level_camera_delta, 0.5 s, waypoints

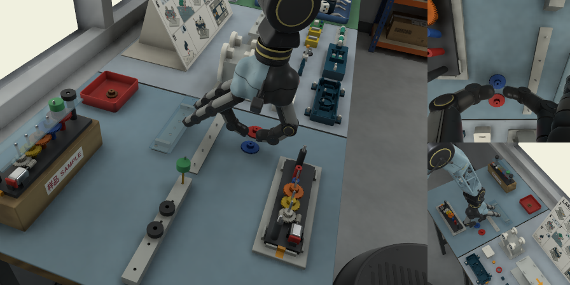R 114 469 559, -4 100 1, -94 -4 32, 14, tips 0 -20 158, 30 124 157, 0 18 160, -30 124 157. Camera 502, 5 66 75, 100 -8 0

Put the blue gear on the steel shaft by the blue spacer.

R500520500500500500501t500500500i500500500m500500500r500500500
